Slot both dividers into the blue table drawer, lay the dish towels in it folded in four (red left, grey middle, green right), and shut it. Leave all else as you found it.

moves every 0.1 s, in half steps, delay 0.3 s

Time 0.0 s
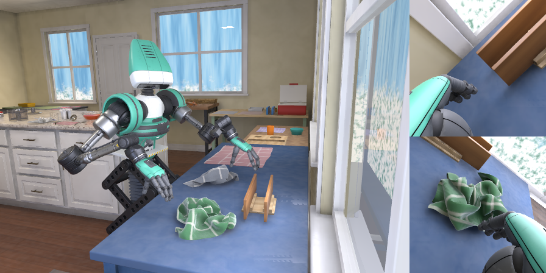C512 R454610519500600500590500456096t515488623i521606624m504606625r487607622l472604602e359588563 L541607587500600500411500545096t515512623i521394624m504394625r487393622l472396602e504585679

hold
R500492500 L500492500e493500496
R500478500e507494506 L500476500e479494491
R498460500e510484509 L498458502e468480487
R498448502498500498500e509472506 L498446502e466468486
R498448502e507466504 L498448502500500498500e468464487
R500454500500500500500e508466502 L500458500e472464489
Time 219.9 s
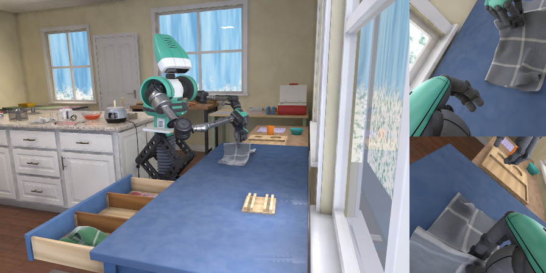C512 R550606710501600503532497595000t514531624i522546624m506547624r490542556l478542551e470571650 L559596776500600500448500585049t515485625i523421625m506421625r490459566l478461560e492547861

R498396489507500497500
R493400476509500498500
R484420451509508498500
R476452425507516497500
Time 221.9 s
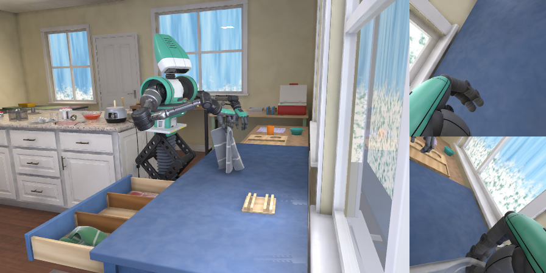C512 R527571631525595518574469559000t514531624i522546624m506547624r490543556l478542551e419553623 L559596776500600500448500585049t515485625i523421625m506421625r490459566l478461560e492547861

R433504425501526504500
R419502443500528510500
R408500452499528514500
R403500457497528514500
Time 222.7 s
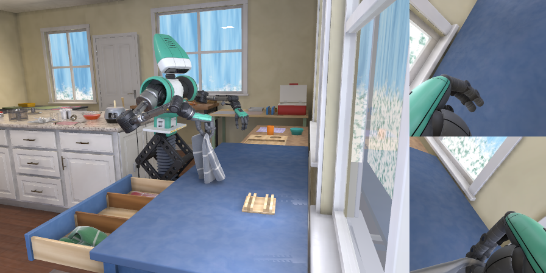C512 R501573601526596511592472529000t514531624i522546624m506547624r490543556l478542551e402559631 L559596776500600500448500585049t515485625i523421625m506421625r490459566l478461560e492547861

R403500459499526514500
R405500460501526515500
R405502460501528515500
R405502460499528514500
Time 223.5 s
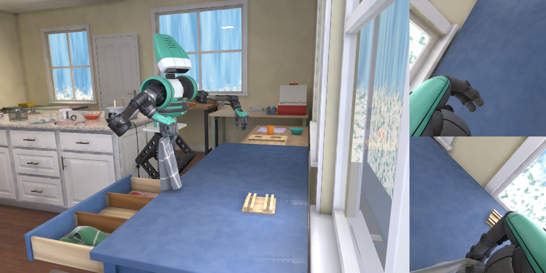C512 R459573583511599502599490490000t514531624i522546624m506547624r490543556l478542551e388564643 L559596776500600500448500585049t515485625i523421625m506421625r490459566l478461560e492547861

R399506473500516508500
R398508479
R395510484
R394512488500500502500
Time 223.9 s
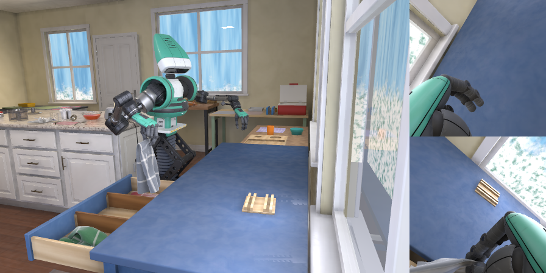C512 R434574574502600501595499470000t514531624i522546624m506547624r490543556l478542551e382563647 L559596776500600500448500585049t515485625i523421625m506421625r490459566l478461560e492547861

R398512489e481486510
R403510492e482482508
R414510499
R431510507
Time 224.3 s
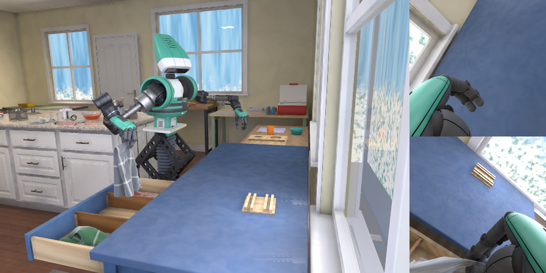C512 R412577570501600501595499469000t514531624i522546624m506547624r490543556l478542551e379562650 L559596776500600500448500585049t515485625i523421625m506421625r490459566l478461560e492547861

R444508512500500502500
R451506516
R464506512
hold
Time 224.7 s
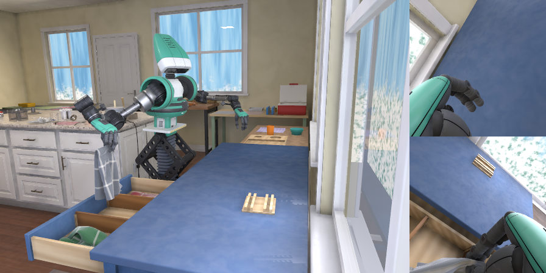C512 R395579570501600500595499469000t514531624i522546624m506547624r490543556l478542551e376560652 L559596776500600500448500585049t515485625i523421625m506421625r490459566l478461560e492547861

R498500502
hold
hold
hold
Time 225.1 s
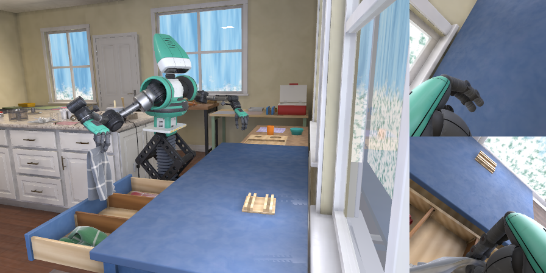C512 R389580572500600500595500469000t514531624i522546624m506547624r490543556l478542551e375560653 L559596776500600500448500585049t515485625i523421625m506421625r490459566l478461560e492547861

hold
hold
hold
hold
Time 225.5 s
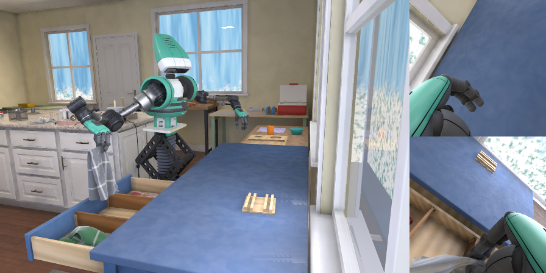C512 R389580572500600500595500469000t514531624i522546624m506547624r490543556l478542551e375560653 L559596776500600500448500585049t515485625i523421625m506421625r490459566l478461560e492547861

hold
hold
hold
hold
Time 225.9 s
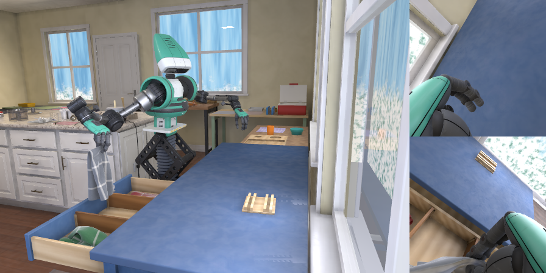C512 R389580572500600500595500469000t514531624i522546624m506547624r490543556l478542551e375560653 L559596776500600500448500585049t515485625i523421625m506421625r490459566l478461560e492547861

hold
hold
hold
R496522499500510500500
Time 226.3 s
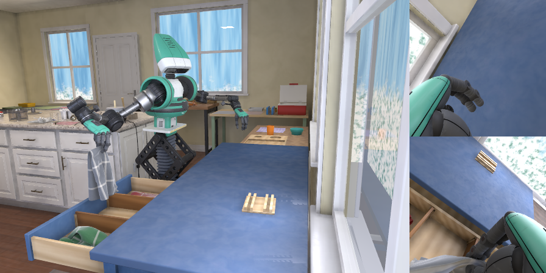C512 R389580572500600500595500469000t514531624i522546624m506547624r490543556l478542551e375560653 L559596776500600500448500585049t515485625i523421625m506421625r490459566l478461560e492547861

R494548501500522500500
R485566503498528500500
R475568509498528502500
R456560515500522502500
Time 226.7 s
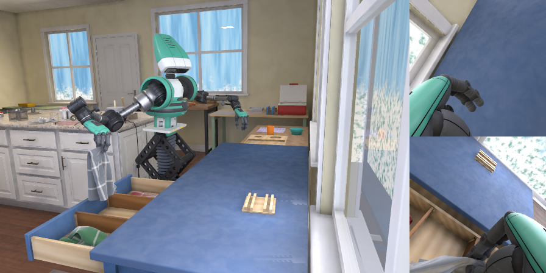C512 R389582572500600500594500466000t514531624i522546624m506547624r490543556l478542551e375561654 L559596776500600500448500585049t515485625i523421625m506421625r490459566l478461560e492547861

R440548521500514500500
R438546521500508500500
R451552518498504500500
R491558504498500502500
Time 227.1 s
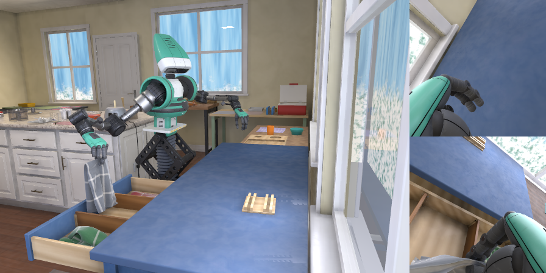C512 R383596574499600500586501449000t514531624i522546624m506547624r490543556l478542551e375568662 L559596776500600500448500585049t515485625i523421625m506421625r490459566l478461560e492547861

R531560489498496502500
R558556480498492502500 L502500500
R565552478496490499500
R565552478495490497500
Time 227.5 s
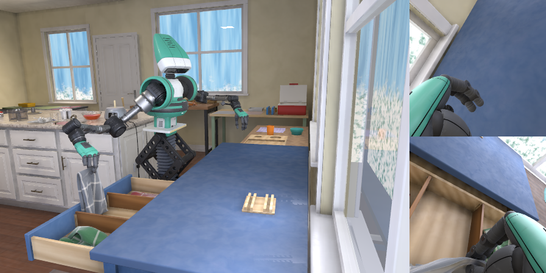C512 R374607577500600499584500446000t514531624i522546624m506547624r490543556l478542551e375571666 L559596776500600500448500585049t515485625i523421625m506421625r490459566l478461560e492547861

R560554479493490494500
R558556480494490492500
R558556480494490492500
R555554482492490492500
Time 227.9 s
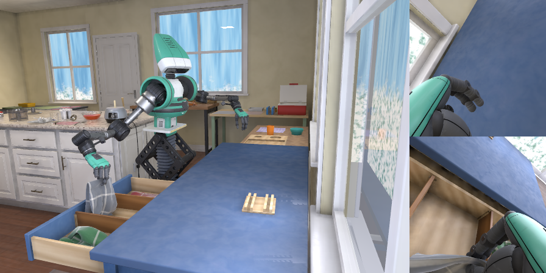C512 R388619572501600497588498452000t514532624i522546624m506547624r490543556l478542551e380575663 L559596776500600500448500585049t515485625i523421625m506421625r490459566l478461560e492547861

R551552483492490492500
R546550486493492494500
R542548487493494494500
R538548486493496494500
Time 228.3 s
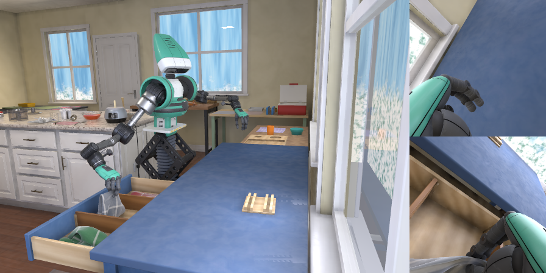C512 R400631568507599492591491459000t514532624i522546624m506547624r490543556l478542551e387579660 L559596776500600500448500585049t515485625i523421625m506421625r490459566l478461560e492547861

R538548486493496494500
R540548487493494494500
R538546488493494494500
R533540489495496495500
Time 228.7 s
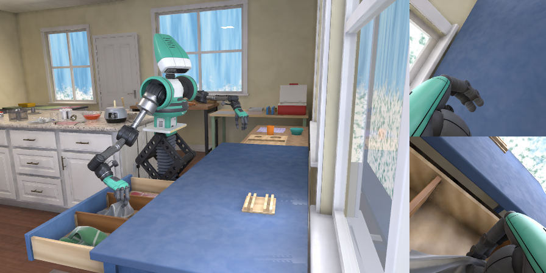C512 R411643565512598487592484465000t514532624i522546624m506547625r490543556l478542551e396582655 L559596776500600500448500585049t515485625i523421625m506421625r490459566l478461560e492547861

R527530492495498495500
R515516495
Rm499491495
R498500500
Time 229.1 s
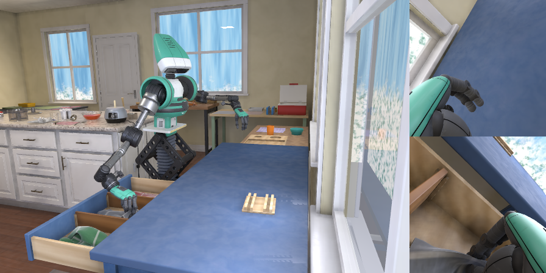C512 R418652562516597484593479468000t514532624i522546624m506548625r490543556l478542551e401582651 L559596776500600500448500585049t515485625i523421625m506421625r490459566l478461560e492547861

hold
hold
hold
R502498498
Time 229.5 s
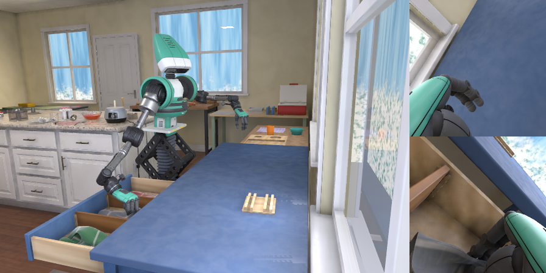C512 R420654562518597483592478469000t514532624i522546624m503547624r490543556l478542551e402581649 L559596776500600500448500585049t515485625i523421625m506421625r490459566l478461560e492547861

R504498499t502517495i500496498m503497497r499499502l500499501
Rt501507499i502510502m503506500r500499503l501498505
R504500499t501500500i501515501m502514501r500497508
Ri502517501m502514501r500499505l501498507
R505500497500498500500i500511499m501511501
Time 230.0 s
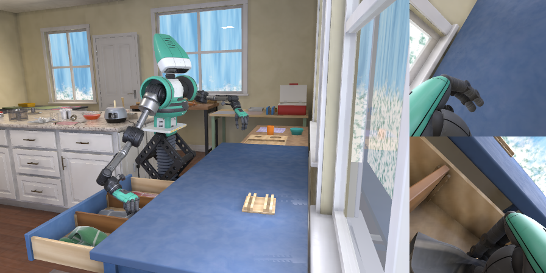C512 R421654562518597483592478469000t514532624i523546624m504548624r490543557l478541552e403581649 L559596776500600500448500585049t515485625i523421625m506421625r490459566l478461560e492547861

R511500496500498498500m501504500r500500502l500499502
R518498494499500496500r500500502l500500501
R522496493499500496500r500500502
R522490493499500496500r500500502
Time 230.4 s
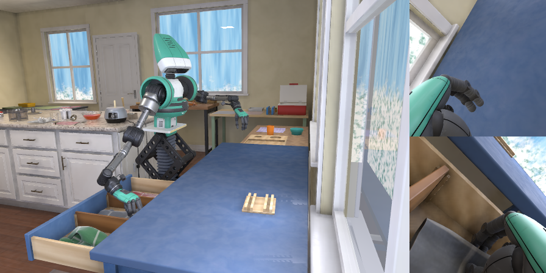C512 R422654561518597483593477470016t515532624i524562625m506563625r490541563l479539559e403581648 L559596776500600500448500585049t515485625i523421625m506421625r490459566l478461560e492547861

R515472495i500499500
R507450497502500498500
R498426502506498501500
R489406504507498504500
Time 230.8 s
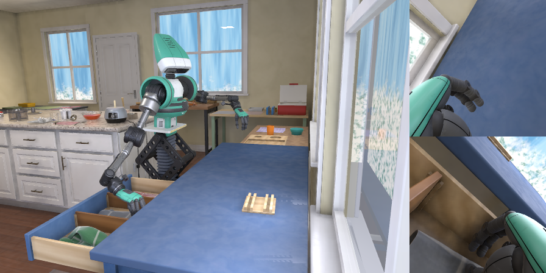C512 R426652560521596482592474470016t515532624i524563625m506563625r490541565l479539559e405581648 L559596776500600500448500585049t515485625i523421625m506421625r490459566l478461560e492547861

R482398506510498509500
R480398508512498511500
R480402506511498513500
R480412506511500513500
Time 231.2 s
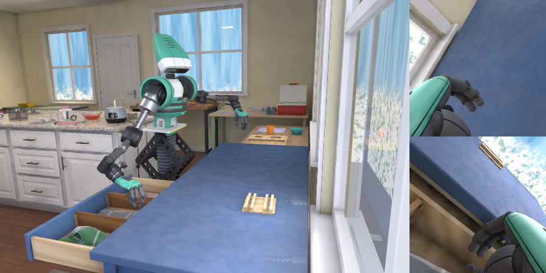C512 R425635560519597487593478470016t515532624i524562625m506563625r490541566l479539559e400582652 L559596776500600500448500585049t515485625i523421625m506421625r490459566l478461560e492547861

R485430505508500508500
R491452504507500506500
R496476501
hold
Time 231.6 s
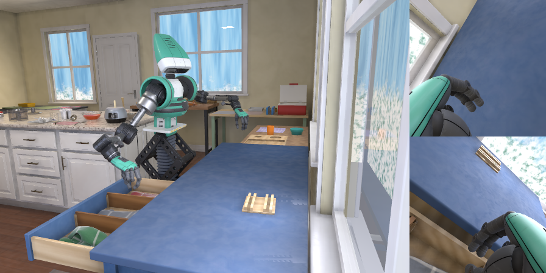C512 R420616562510599494594489469016t515532624i523562625m506563625r490541566l479539559e393577651 L559596776500600500448500585049t515485625i523421625m506421625r490459566l478461560e492547861

hold
hold
R500498500 B500497500
B500489500
B500478501
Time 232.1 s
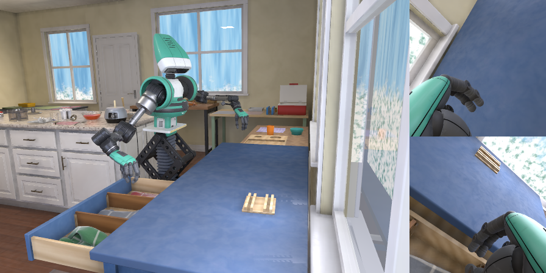C512 R419611562508600497594491468016t515532624i523562625m506563625r490541566l479539559e391575650 L559596776500600500448500585049t515485625i523421625m506421625r490459566l478461560e492547861

B500467501
B500459501
B500454501
B500452501
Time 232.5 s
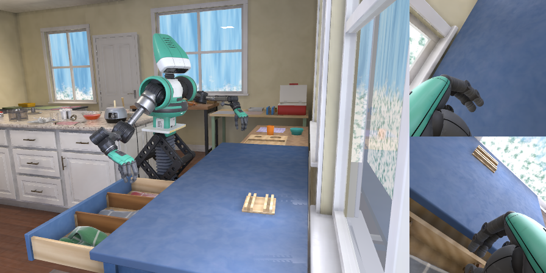C512 R418610557508600496595491469016t515532624i524562625m506563625r490541566l479539559e390575646 L557596772500600499448501585049t515485625i523421625m506421625r490459566l478461560e491547857

B500453501
B500459501
B500467501
B500476501
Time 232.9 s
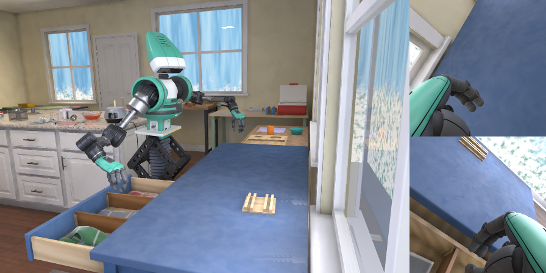C512 R412611537508600497595491469016t515532624i523562625m506563625r490541566l479539559e384575628 L551596752500600500447500585049t515485625i523421625m506421625r490459566l478461560e484547839

B500487501
hold
hold
hold
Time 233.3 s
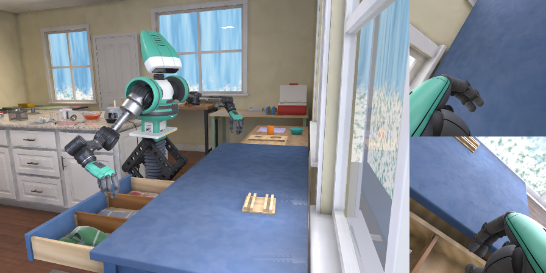C512 R408612524508600497595491469016t515532624i523562625m506563625r490541566l479539559e380575613 L546595739500600500447500585049t515485625i523421625m506421625r490459566l478461560e479547825

hold
hold
hold
R500500500
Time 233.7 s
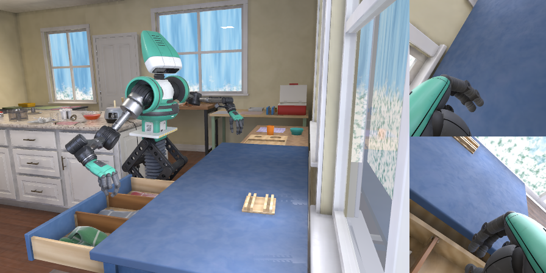C512 R408611525508600496595491469016t515532624i523562625m506563625r490541566l479539559e379575613 L547596741500600500447500585049t515485625i523421625m506421625r490459566l478461560e479547824

hold
hold
R498500500t500499500i500502500m500501500
R482504500498502502500t500493500i500507500m500506500
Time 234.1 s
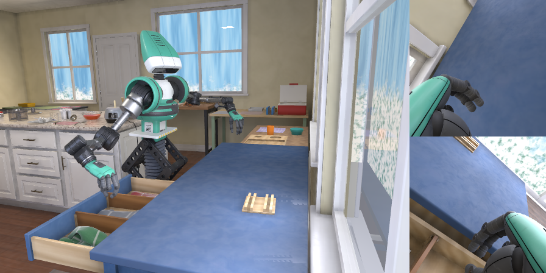C512 R408611524508600497595491469016t515532624i523562625m506563625r490541566l479539559e379575612 L546596740500600500447500585049t515485625i523421625m506421625r490459566l478461560e479547824

R461508501497504503500i500507500
R438512504495508505500m500505500
R421516505492510506500
R409520504490510508500
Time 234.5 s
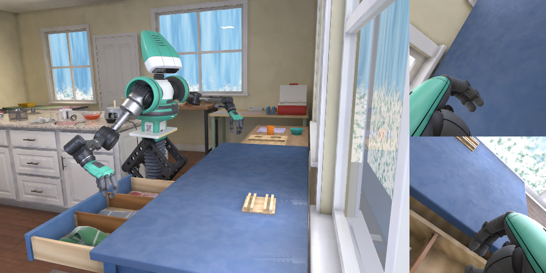C512 R406612525507600496595492468023t515528624i524566625m506566625r490541566l479539559e379575613 L547596740500600500447500585049t515485625i523421625m506421625r490459566l478461560e479547824

R405520505490510508500
R403522505490512508500
R405520503490512508500
R411520504490510508500
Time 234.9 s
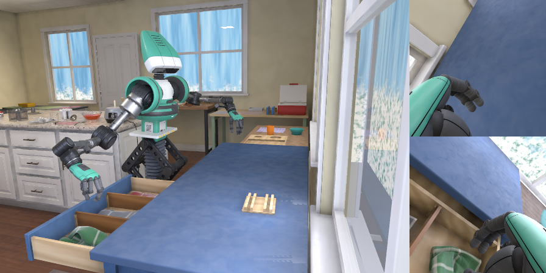C512 R388616525502599489592494462029t515525624i524569625m507569625r490541566l479539559e375575617 L547596740500600500447500585049t515485625i523421625m506421625r490459566l478461560e479547824

R421516505492508506500
R442512503495508505500
R463508500495506505500
R482504500497502503500
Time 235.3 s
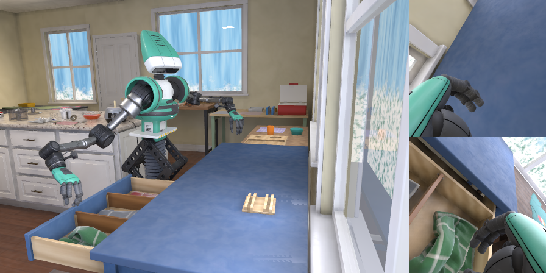C512 R368620526496598483589495456029t515525624i524569625m507569625r490541566l479539559e371574620 L547596740500600500447500585049t515485625i523421625m506421625r490459566l478461560e479547824

hold
hold
hold
R504504501500514498500t500494500i500506500m500506500
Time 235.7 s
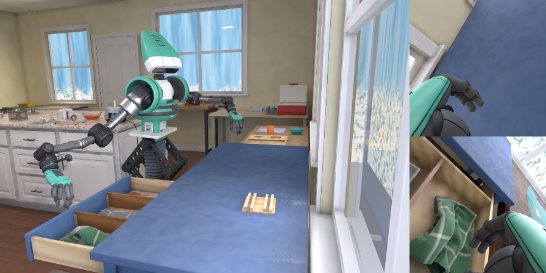C512 R361622526494598480588496453029t515525624i524569625m507569625r490541566l479539559e369573621 L547596740500600500447500585049t515485625i523421625m506421625r490459566l478461560e479547824

R507508504501528494500t500488500i500512500m500512500
R509510504502534492500t500487500i500512500m500512500
R509510504500534492500
R507510504499534494500t500496500
R507512504499534494500
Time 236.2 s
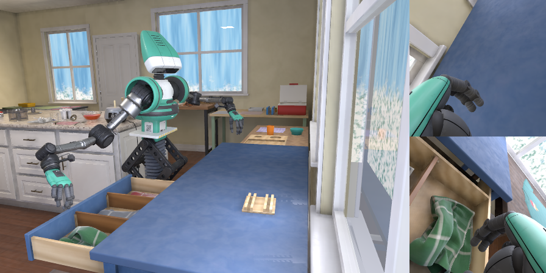C512 R362623526493598481583495444040t515520624i524574625m507575625r490541566l479539559e370575623 L547596740500600500447500585049t515485625i523421625m506421625r490459566l478461560e479547824

R508510502499534494500
R507512504501534494500
R507512504501534494500
R506510501499534494500
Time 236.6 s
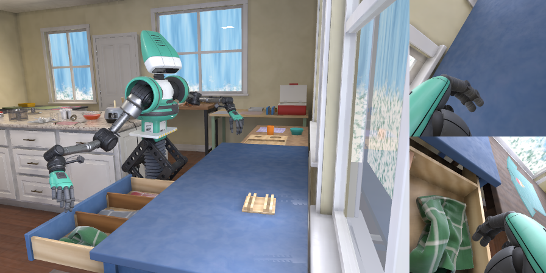C512 R364625527494598483566491425056t515511624i524582625m507582625r490541566l479539559e373581630 L547596740500600500447500585049t515485625i523421625m506421625r490459566l478461560e479547824

R506510501499534494500
R505512503501534494500
R507514504501534494500
R506516501501534494500
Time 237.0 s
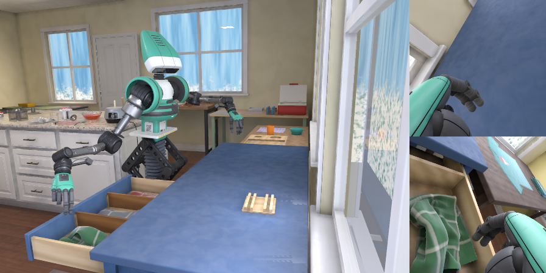C512 R365628527495599485544489411056t515511624i524582625m507582625r490541566l479539559e376586635 L547596740500600500447500585049t515485625i523421625m506421625r490459566l478461560e479547824

R506518501501534494500
R505520503501534496500
R505520503501534496500
R503520503503536495500
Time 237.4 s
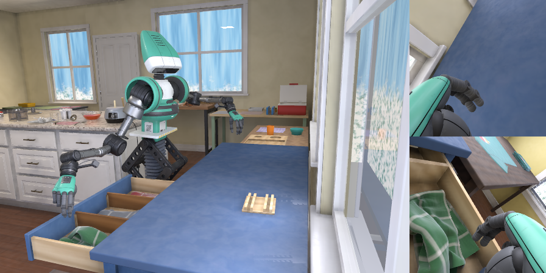C512 R367631528496599488520489403056t515511624i524582625m507582625r490541566l479539559e382590638 L547596740500600500447500585049t515485625i523421625m506421625r490459566l478461560e479547824

R504518501503536495500
R504518501501532496500
R502512500500520498500
hold
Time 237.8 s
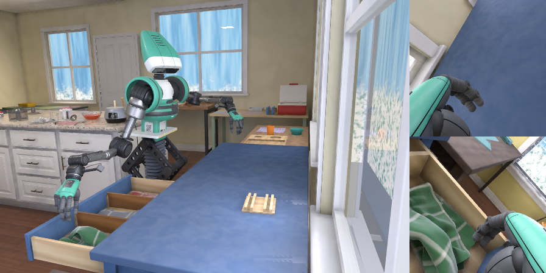C512 R368635529497599490494490401056t515511624i524582625m507582625r490541566l479539559e389594638 L547596740500600500447500585049t515485625i523421625m506421625r490459566l478461560e479547824

hold
hold
R500514500t500502500m500499500
R500530498t500508500i500497500m500497500
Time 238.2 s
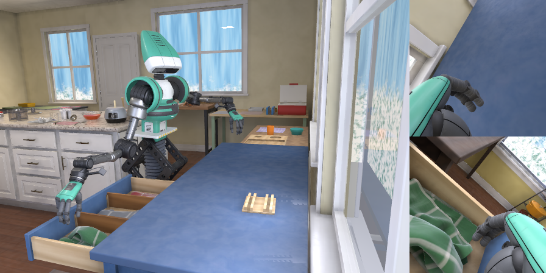C512 R368637529497600492478491403056t515511624i524582625m507582625r490541566l479539559e394595638 L547596740500600500447500585049t515485625i523421625m506421625r490459566l478461560e479547824

R500540498t500503500i500498500m500498500
R501540496t500504500i500498500m500498500
R500540498t501511499i500494500m500494499r500500498l500501498
R500540498t500501500i500499500m500499500r500499500l501500500
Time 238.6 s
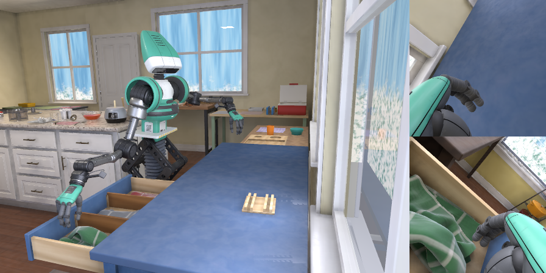C512 R368642528497600492478491403051t515515624i524581625m507581625r490541566l479539559e394595638 L547596740500600500447500585049t515485625i523421625m506421625r490459566l478461560e479547824

R500538498500498500500t500508499i500495499m500495499r500500499l500500499
R500532498t499494501i500501500m500501501r500500502l500500501
R498518500r500500501l500500501
hold
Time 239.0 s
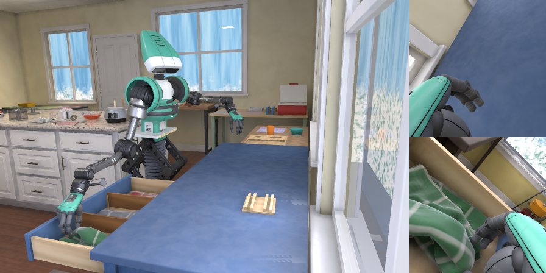C512 R369650528497600492479492403041t516521624i524577625m507577625r490540565l479539559e395595637 L547596740500600500447500585049t515485625i523421625m506421625r490459566l478461560e479547824

hold
R500500500
R500500500t500504500i500497500m500497500
Rt500507500i500495500m500494500
hold
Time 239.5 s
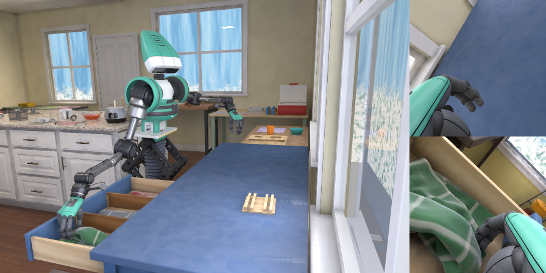C512 R369654528497600492479491403046t515516625i524577625m507577626r490540566l479539560e395595636 L547596740500600500447500585049t515485625i523421625m506421625r490459566l478461560e479547824

Rt500506500i500495500m500494500
Rt500506500i500495500m500494500
Ri500495500m500494500
Rt500506500i500495500m500494500
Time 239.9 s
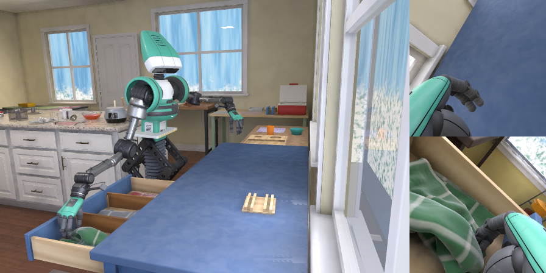C512 R369654528497600492479491403036t515521625i524573625m507573626r490540566l479539560e395595636 L547596740500600500447500585049t515485625i523421625m506421625r490459566l478461560e479547824

Rt500506499i500495500m500494499
Rt500506499i500495500m500494499
Rt500506500i500495500m500495500
Ri500495500m500496500
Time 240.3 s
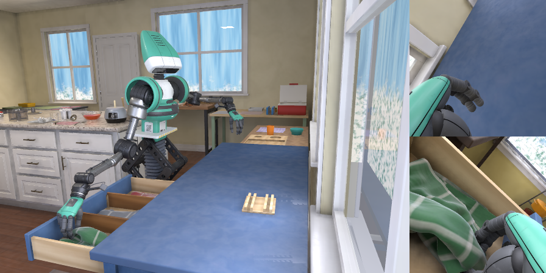C512 R369654528497600492479491403024t515527625i524568625m507566626r490540566l479539560e395595636 L547596740500600500447500585049t515485625i523421625m506421625r490459566l478461560e479547824

Rt500504500i500495500m500496500
Rt500505500i500495500m500495500
Rt500506500i500494500m500495500
Ri500494500m500495500
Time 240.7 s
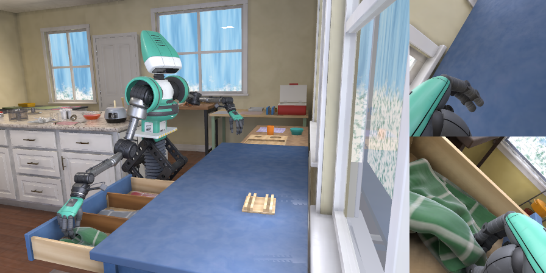C512 R369654528497600492479491403011t515534625i524562625m507559625r490540566l479539560e395595636 L547596740500600500447500585049t515485625i523421625m506421625r490459566l478461560e479547824

Rt500506500i500494500m500494500
Rt500508499i500493499m500494499
Ri500492499m500493499
Rt501510496i499494498m499494497
